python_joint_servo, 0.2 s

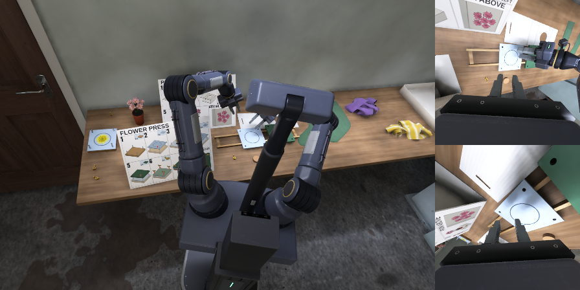R joints 8 68 25 58 -12 67 38, 584 -44 86, -20 50 -84, -47 -80 -37, 32. L joints -6 29 8 93 -3 49 32, 511 75 245, 13 -40 -91, 30 -86 42, 20. Torso joints 567. Base. Camera -432 138 1172, 61 0 -79, 12 -99 9
right.servo_j([0.137, 1.188, 0.432, 1.018, -0.218, 1.171, 0.655])
right.gripper.move(0.032)
left.servo_j([-0.111, 0.508, 0.131, 1.632, -0.046, 0.860, 0.555])
left.gripper.move(0.020)
torso.move(0.567)
base.move(0.000, 0.000, 0.000)

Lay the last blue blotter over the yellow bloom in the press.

right.servo_j([0.170, 1.185, 0.456, 0.980, -0.290, 1.213, 0.408])
right.gripper.move(0.020)
left.servo_j([-0.106, 0.608, 0.119, 1.682, -0.055, 0.707, 0.545])
